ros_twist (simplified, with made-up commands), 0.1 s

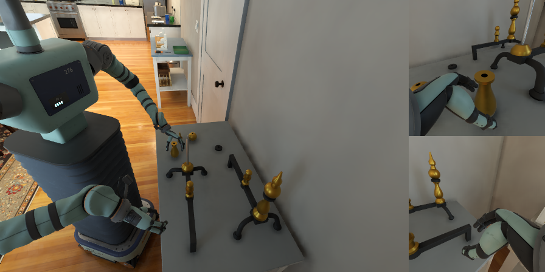R 494 -199 950, 32 55 -77, 86 -50 0, 44, tips 13 11 105, 18 67 106, 3 68 106. L 357 252 802, 21 -61 -77, -95 -32 0, 72, tips 13 3 105, 18 -82 106, 3 -81 106. Base. Camera 678 -449 1552, -17 75 -64, 96 27 6

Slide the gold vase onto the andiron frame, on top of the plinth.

right_twist: {linear: {x: 0.000, y: 0.000, z: 0.000}, angular: {x: 0.00, y: 0.00, z: 0.00}}
right_gripper: {position: 0.044}
right_thumb: {thumb_x: 0.000, thumb_y: 0.000, thumb_z: 0.000}
right_index: {index_x: 0.000, index_y: 0.000, index_z: 0.000}
right_middle: {middle_x: 0.000, middle_y: 0.000, middle_z: 0.000}
left_twist: {linear: {x: 0.008, y: -0.022, z: -0.038}, angular: {x: 0.00, y: 0.00, z: 0.00}}
left_gripper: {position: 0.072}
left_thumb: {thumb_x: 0.000, thumb_y: 0.000, thumb_z: 0.000}
left_index: {index_x: 0.000, index_y: 0.000, index_z: 0.000}
left_middle: {middle_x: 0.000, middle_y: 0.000, middle_z: 0.000}
cmd_vel: {linear: {x: 0.000, y: 0.000}, angular: {z: 0.00}}
